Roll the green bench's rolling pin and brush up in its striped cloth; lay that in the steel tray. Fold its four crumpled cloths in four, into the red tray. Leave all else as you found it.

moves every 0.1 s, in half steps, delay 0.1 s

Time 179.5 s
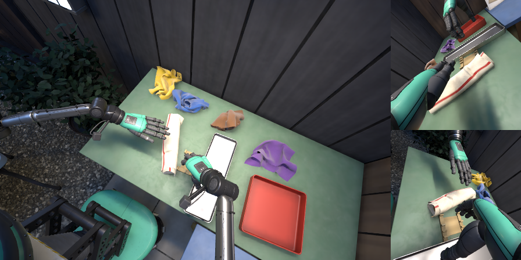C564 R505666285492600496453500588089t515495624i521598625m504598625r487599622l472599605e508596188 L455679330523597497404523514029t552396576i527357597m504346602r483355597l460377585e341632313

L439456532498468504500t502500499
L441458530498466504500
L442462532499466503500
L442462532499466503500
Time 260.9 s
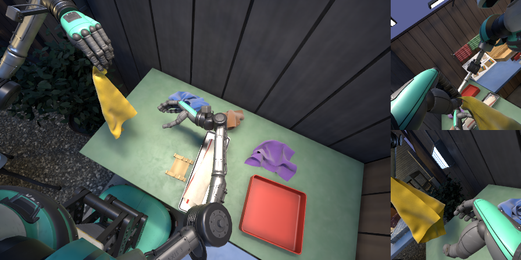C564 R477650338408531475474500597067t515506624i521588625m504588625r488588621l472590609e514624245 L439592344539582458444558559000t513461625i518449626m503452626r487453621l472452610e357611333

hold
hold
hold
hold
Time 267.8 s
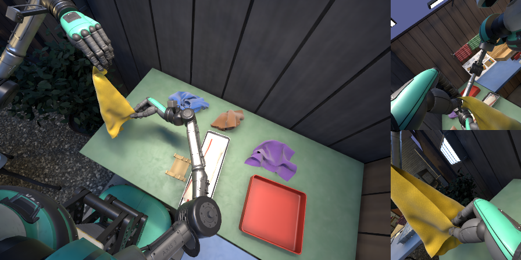C564 R448649339409526468467500595000t516540625i523549625m504549626r488547622l473549609e508628249 L439593344540582458444558560000t513461625i518449626m503452626r487453621l472452610e357611333

hold
hold
hold
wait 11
R504498499501500497500 L497500502501496502500
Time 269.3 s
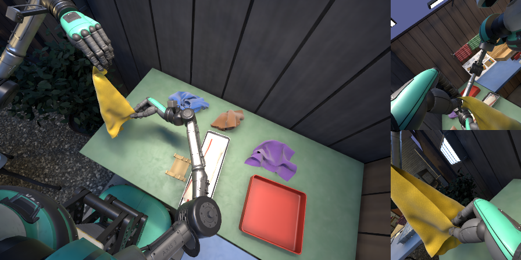C564 R448649339409526468467500595000t516540625i523549625m504549626r488547622l473549609e508628249 L439593344540582458444558560000t513461625i518449626m503452626r487453621l472452610e357611333

R509494499503504493500 L493502504499490503500
R514490495505506487500e526482485 L490504507499484503500
R518488495506510484500e533476478 L488506511499478503500
R523486494507512478500 L486506512501472504500
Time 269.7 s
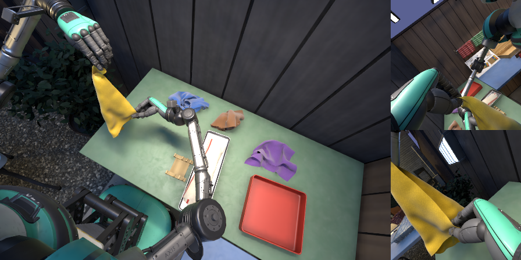C564 R450648339410533472470500595000t516540625i523549625m504549626r488547622l473549609e511627247 L437593345542583462438556555000t513461625i518449626m503452626r487453621l472452610e354611333

R524484493508514476500 L485508513501470504500
R526480492509514474500 L483510514501468504500
R526480492509512474500 L483512514501468504500
R525480495508512476500 L485512513499468506500
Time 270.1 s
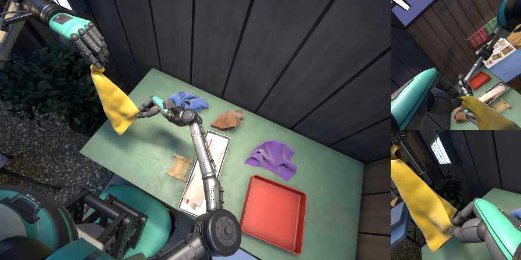C564 R455646338414547481479499598000t516540625i523549625m504548626r488547622l473549609e518621241 L435595348546584470427554542000t513461625i518449626m503452626r487453621l472452610e344613331

R524480496508514476500 L487512513499468506500
R523480494509514474500 L487512513501468504500
R521478495509514474500 L488514511501468504500
R521478495508514476500 L488514511501468504500
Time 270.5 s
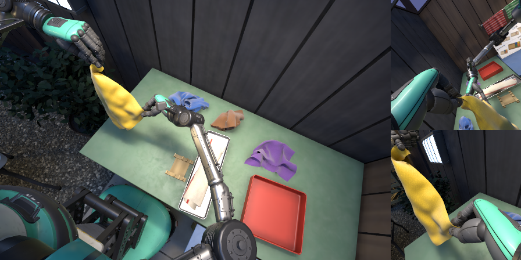C564 R461642337424564494489496599000t516541625i524550625m504548626r488547622l473549609e523613235 L432598352548586482417551522000t513461625i518449626m503452626r487453621l472452610e334614327

R519478497508514476500 L489516512501468504500
R519478497509514474500 L491516511501468504500e453486481
R519476497508512473500 L491518511499468506500
R518476498506514474500 L492516510499468506500
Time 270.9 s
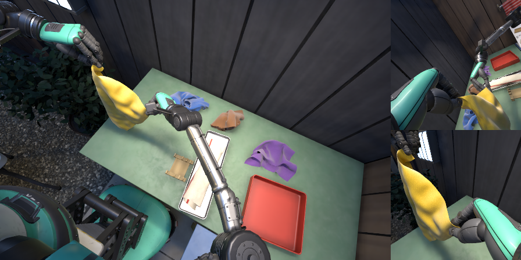C564 R465638337436577506498491600000t516541625i524550625m504548626r488547622l473549609e527606231 L430602354548587494412548502000t513461625i518449626m503452626r487453621l472452610e325613323

R515476497508514476500 L492516510501468504500
R515476497509514474500 L492520510501466504500
R515476497509512474500 L494520509501466504500
R516474499509514474500e503476498 L497520509499468506500
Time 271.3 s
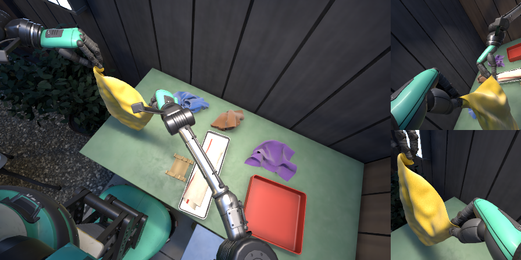C564 R469634337453587515505485599000t516541625i524550626m504548626r488547622l473549609e529600229 L428606357545589504413545480000t513461625i518449626m503452626r487453621l472452610e317610320

R514474500506514474500 L497520509499468506500
R513474501506514474500 L497520509501468504500
R510474500509514474500 L498520508502468506500
R510474500509514474500 L500520507502468506500
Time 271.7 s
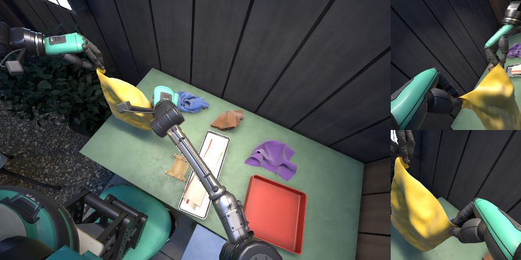C564 R473629337471593524512478597000t516541625i524550626m504548626r488547622l473549609e529596229 L427610360540591514418542461000t513461625i518449626m503452626r487453621l472452610e314607318

R510474500509512474500 L500520507501468504500
R508472502509512474500 L501522509501468504500
R507474503508514476500 L503522508501468504500
R505474504506514477500 L503520508501470504500
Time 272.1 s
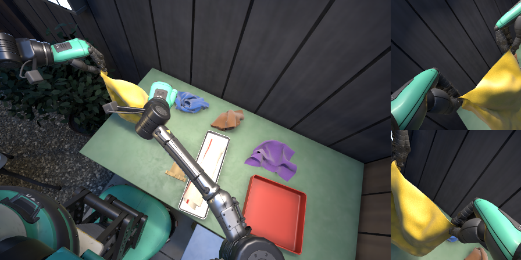C564 R475623337491594532516469594000t516541625i524550626m504548626r488547622l473549609e529595231 L427615362533592522428540443000t514461625i517449626m503452626r487453621l472452610e315609318

R507478503505512479500 L503518505501474504500
R503484501506508484500 L502512503501480504500
R503488501505504489500 L501508502499486503500
R500492500501502494500 L500504500
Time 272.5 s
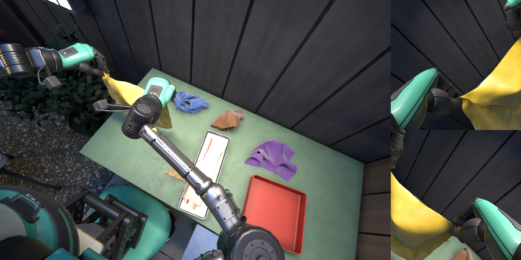C564 R477619338505593536519463591000t516541625i524550626m504547626r488547622l473549609e528593235 L427618363526593527437538432000t514461625i517449626m503453626r487453621l472452610e320613320

L500502500
hold
hold
hold
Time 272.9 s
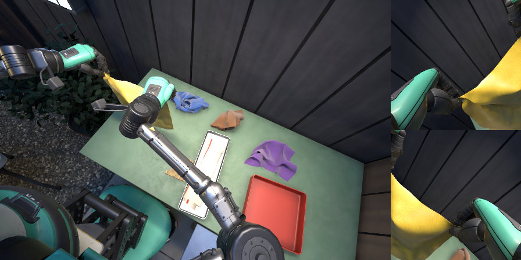C564 R477618338507593536519463591000t516541625i524550626m504547626r488547622l473549609e528593236 L427619363525593528439538431000t514461625i517449626m503453626r487453621l472452610e321614321

hold
hold
R500500500
hold
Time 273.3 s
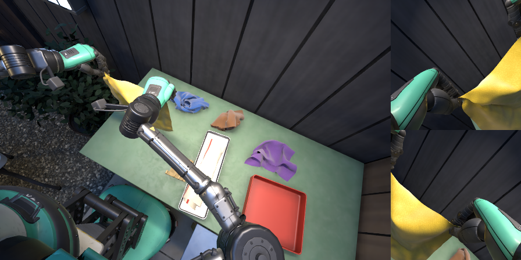C564 R477619338507593536519463591000t516541625i524550626m504547626r488547622l473549609e528593236 L427619363525593528438537431000t514461625i517449626m503453626r487453621l472452610e321614321

hold
hold
hold
hold
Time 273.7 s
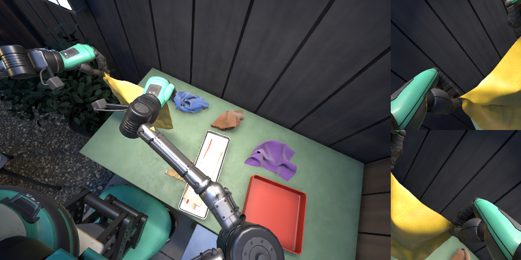C564 R477619338507593536519463591000t516541625i524550626m504547626r488547622l473549609e528593236 L427619363525593528438537431000t514461625i517449626m503453626r487453621l472452610e321614321

hold
hold
hold
hold
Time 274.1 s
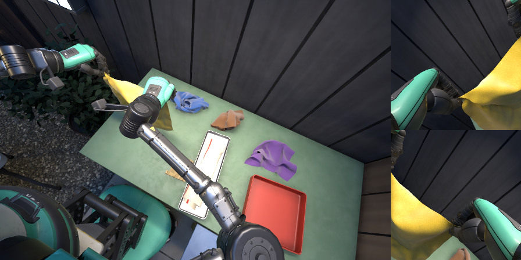C564 R477619338507593536519463591000t516541625i524550626m504547626r488547622l473549609e528593236 L427619363525593528438537431000t514461625i517449626m503453626r487453621l472452610e321614321

hold
hold
hold
hold
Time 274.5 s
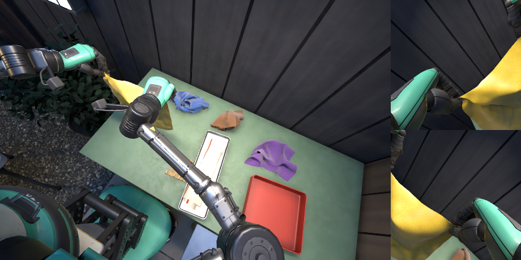C564 R477619338507593536519463591000t516541625i524550626m504547626r488547622l473549609e528593236 L427619363525593528438537431000t514461625i517449626m503453626r487453621l472452610e321614321

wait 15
R500500500 L500500500
R503504505 L502504506
R508508512498500501500 L506508513499500503500
R513512520496500501500 L509512520496500505500
R518516526496500501500 L510516529496500505500
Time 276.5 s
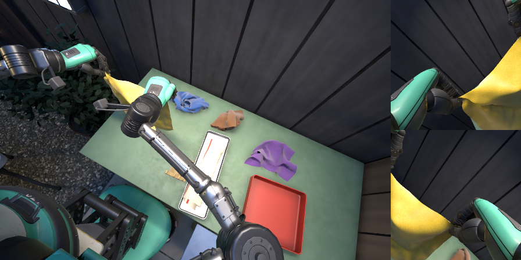C564 R478619339507593536519464591000t516541625i524550626m504547626r488547622l473549609e528594236 L428620364525593527438537431000t514461625i517449626m503453626r487453621l472452610e322614321

R522522533493500500500 L513522537495500503500
R523524538493500500500e494500519 L516524542495500503500
R524524539494502502500e494498519 L516524545495500506500
R526524538494502502500 L515524543495500506500
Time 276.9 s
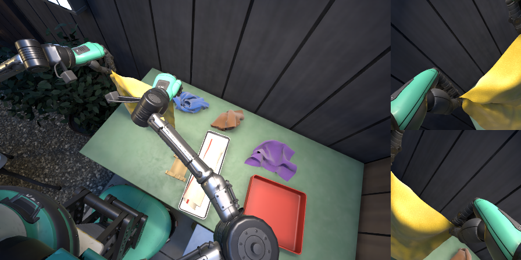C564 R481623344507595532519468593000t516541625i524550626m504548626r488547622l473549609e527594239 L430623370522594524437533430000t514461625i517449626m503453626r487453621l472452610e327616323

R524522535494500502500 L514522539496500505500
R520520530494500502500 L512520533496500505500
R515514522496500501500 L510512525
R510510515 L507508517498500501500
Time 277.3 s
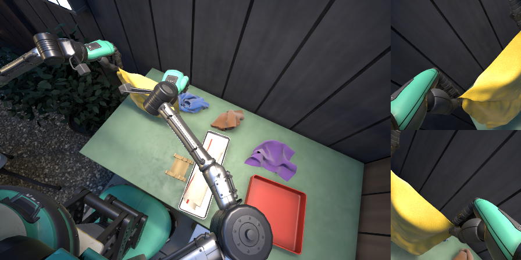C564 R487629353505596527520473594000t516541625i524550626m504548626r488547622l473549609e525595244 L433629380518596520436527428000t514461625i517449626m503452626r487453621l472452610e333617326

L503504508
L501500502
R500498500
hold
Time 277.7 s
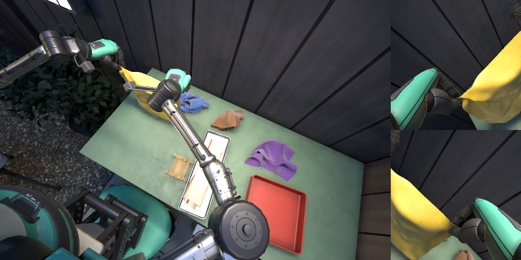C564 R488630355505597526519474595000t516541625i524550626m504548626r488547622l473549609e524595245 L434630382517597519435526428000t514461625i517449626m503452626r487453621l472452610e335617326

hold
R500500500
hold
hold
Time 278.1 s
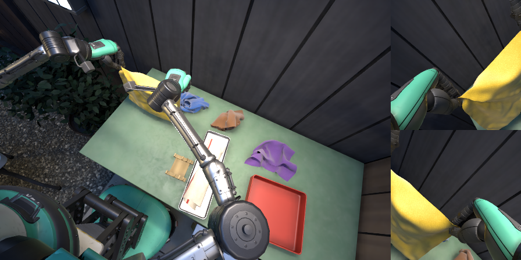C564 R488630355505596526519474594000t516541625i524550626m504548626r488547622l473549609e524595245 L434630382517597519435526428000t514461625i517449626m503452626r487453621l472452610e335617326

hold
hold
hold
hold
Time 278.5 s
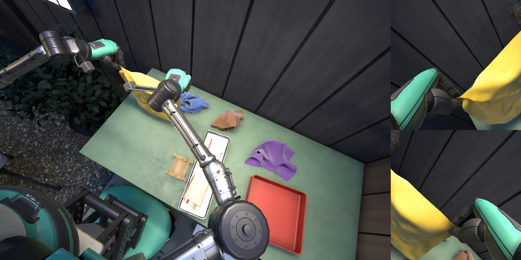C564 R488630355505596526519474594000t516541625i524550626m504548626r488547622l473549609e524595245 L434630382517597519435526428000t514461625i517449626m503452626r487453621l472452610e335617326

hold
hold
R503506505 L502508506
R507516510 L506516513
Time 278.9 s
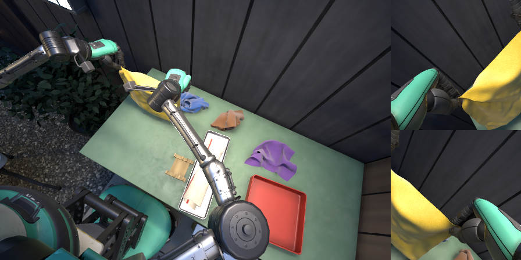C564 R488630355505596526519474594000t516541625i524550626m504548626r488547622l473549609e524595245 L434630382517597519435526428000t514461625i517449626m503452626r487453621l472452610e335617326

R507526514 L508526516500498500500
R507532514498500501500 L507532514
R501534502497500499500 L498536501498500501500
R493532486497500499500 L492534484498500501500
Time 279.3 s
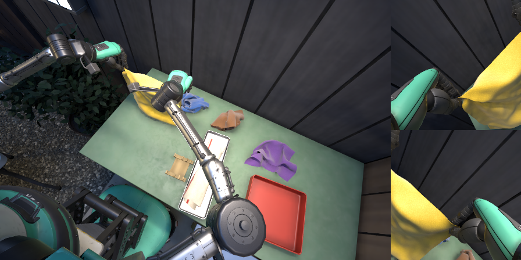C564 R490635357505597525519474595000t516541625i524550626m504548626r488547622l473549609e523597246 L436635385517597520436526428000t514461625i517449626m503452626r487453621l472452610e337619326

R482530466497502499500 L484530465498500501500e471502486
R476530451 L476528451497500502500
R473528446497500502500 L474526448497500502500
R474530448e509506477 L474528448497500502500
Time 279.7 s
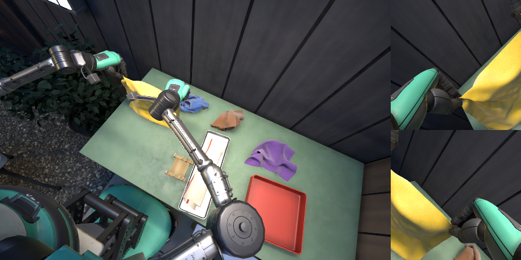C564 R487641352505597524520476595000t516541625i524550626m504548626r488547622l473549609e524600243 L433642379516597518436524427000t514461625i517449626m503452626r487453621l472452610e331620323

R477530455496500501500 L476530454497500502500
R478532457496500501500 L478532457495500503500
R479532459496500501500 L479532459
R481532457496500501500 L481532457497500502500
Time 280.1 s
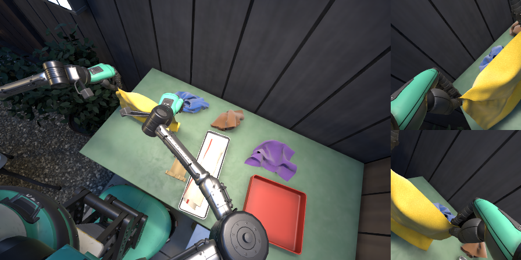C564 R482647343505598521520478596000t516541625i524550626m504548626r488547622l473549609e526602239 L428647370515598517435522427000t514461625i517449626m503452626r487453621l472452610e324621319

R481532457496500501500 L479532459498500504500
R481532457496500501500 L481534457495500503500
R479534459494500502500 L479534459495500503500
R477534460 L479534459
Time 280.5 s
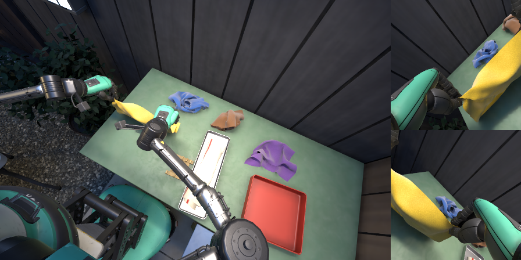C564 R478655333504598518520481596000t516541625i524550626m504548626r488547622l473549609e526605235 L423655360512598514435519426000t514461625i517449626m503452626r487453621l472452610e319621315

R480534460496500501500e501508487 L480534460498500504500
R480534460496500501500e502506489 L480534460495500503500
R483532464 L483530464
R483530468496500501500 L486528468497500502500
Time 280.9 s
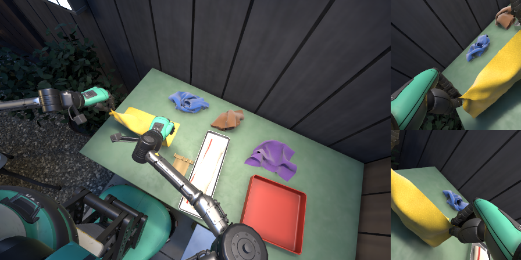C564 R473662325503599515520484597000t516541625i524550626m504548626r488547622l473549609e526607232 L419662352510599512435516426000t514461625i517449626m503452626r487453621l472452610e314620311

R490520478 L489520476
R492514484 L492516484
L496508491
R498502497
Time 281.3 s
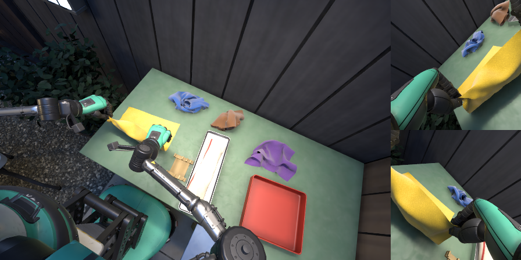C564 R471667319503599513520486597000t516541625i524550626m504548626r488547622l473549609e526609230 L416667347509599510434514426000t514461625i517449626m503452626r487453621l472452610e311620309

hold
hold
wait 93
R498504494 L497504495
R495512489 L494510487
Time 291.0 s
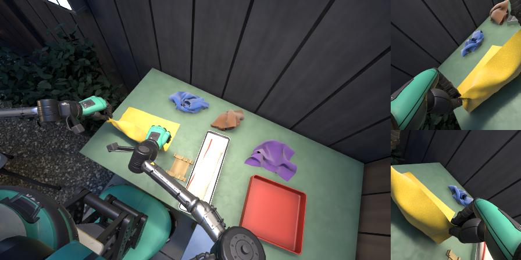C564 R470667319503599513520486597000t516541625i524550626m504548626r488547622l473549609e526609230 L416667346509599510434514426000t514461625i517449626m503452626r487453621l472452610e311620309

R491520480503500501500 L489518481502500499500
R486524473 L488524475
R483528468503500501500 L484532470502500499500
R481534465 L485536467502500499500
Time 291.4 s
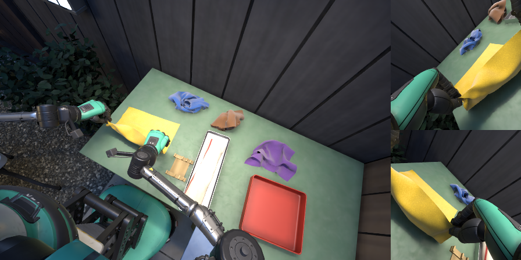C564 R469671315503599515520485597000t516541625i524550626m504548626r488547622l473549609e526611228 L414671343510599511434515426000t514461625i517449626m503452626r487453621l472452610e309619307

R481536462503500501500 L482538466503500498500
R481534462504500499500 L482538466
R481534462 L485538467501500497500e487494487
R480536460503500498500 L486538468501500497500
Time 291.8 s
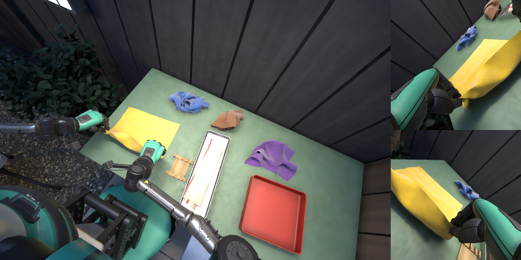C564 R465678308503599517520483596000t516541625i524550626m504548626r488547622l473549609e525615225 L411679336511599513435517426000t514461625i517449626m503452626r487453621l472452610e306619303

R479534461e494516492 L485538471503500498500
R479532461503500501500 L485538471
R481530465503500501500 L488534475502500499500
R483528468 L490530478502500499500
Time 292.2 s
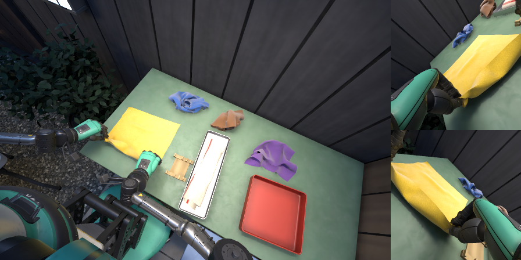C564 R461685300504598519520481596000t516541625i524550626m504548626r488547622l473549609e524619222 L408687330512598514435519427000t514461625i517449626m503452626r487453621l472452610e304619300

R487520477502500499500 L492524484502500499500
R492512484 L494516487
R496506493 L497508495
L499504498
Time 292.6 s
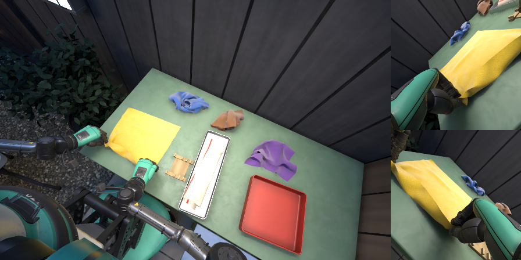C564 R458690295504598520520480596000t516541625i524550626m504548626r488547622l473549609e522622220 L406692326513598515435520427000t514461625i517449626m503452626r487453621l472452610e303621297

R500500500
hold
hold
L500498500
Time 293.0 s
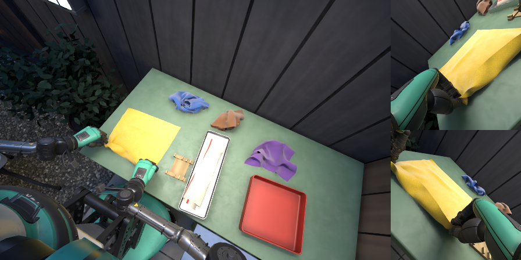C564 R458690295504598520520480596000t516541625i524550626m504548626r488547622l473549609e522623220 L406692326513598515435520427000t514461625i517449626m503452626r487453621l472452610e303621297

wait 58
Lt503478491i502514494m501505496r500498500l500498500
Lt502490495i503505498m501497498r500493501l499494500
Lt501504499i502493500m500486501r500491500l499489500
Lt500509500i502490500m500486501r500488500l500487500
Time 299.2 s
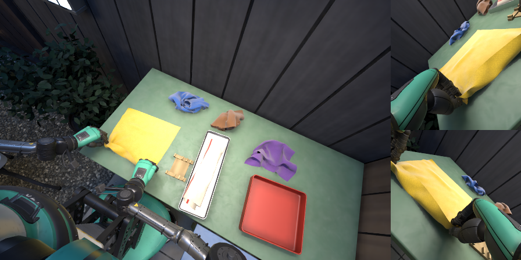C564 R458690295504598520520480596000t516541625i524550626m504548626r488547622l473549609e522623220 L406692326513598515435520427000t515460624i520447626m504450625r487449622l472448610e303621297

Lt500510500i501488499m500489500r500493499l500492500
Li501493500m500496499r500493500l501494500
Lt500502500i500498500
hold
